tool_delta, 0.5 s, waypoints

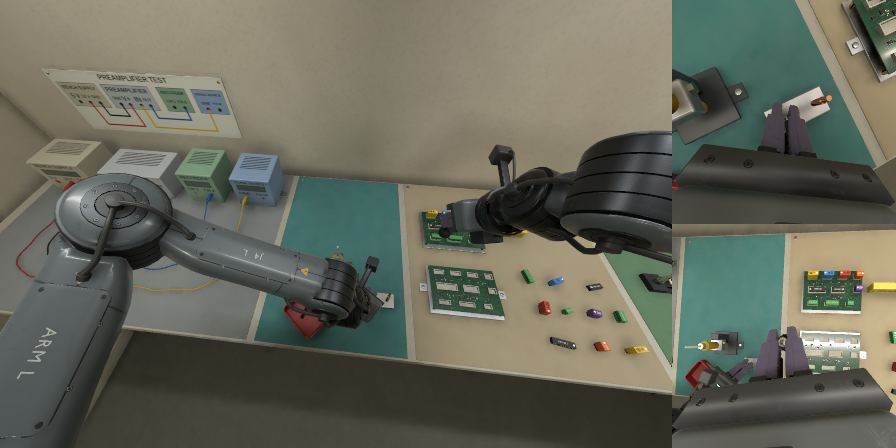R 234 395 292, -5 85 52, 100 0 10, 11. L 87 629 222, 35 85 40, 75 0 -66, 8. Camera 665, 0 81 58, 100 0 0

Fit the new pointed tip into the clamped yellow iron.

R500500500500500500489 L555485412502500497492
